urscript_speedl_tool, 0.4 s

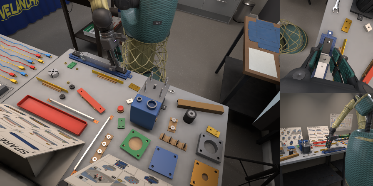R -82 581 681, 25 96 -11, -40 0 -92, 31. Base. Camera 668, 6 78 62, 100 -8 0

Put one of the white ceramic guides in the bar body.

speedl(in_tool([-0.004, 0.001, 0.010, 0.00, 0.00, 0.00]), a=5)
rq_move(255)
set_base([0.000, 0.000, 0.000])
